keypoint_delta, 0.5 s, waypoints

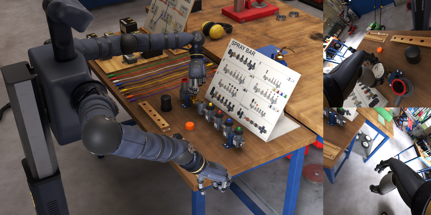R 114 1004 1042, 0 100 1, 96 0 28, 48, tips 15 15 125, 24 78 125, 6 78 126, -10 40 66, -21 39 59. L 92 1025 1697, 0 100 -1, 8 1 100, 45, tips 15 -16 124, 24 -76 125, 6 -76 125, -10 -42 56, -22 -42 51. Base. Camera 1985, -3 55 84, 100 5 0

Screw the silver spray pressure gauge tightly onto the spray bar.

R499499501504500501495500498t500500500i500499500r500500500l500500500 L499500500443500484556501520t500501500i500497500m500497500r500501500l500501500 B500500500
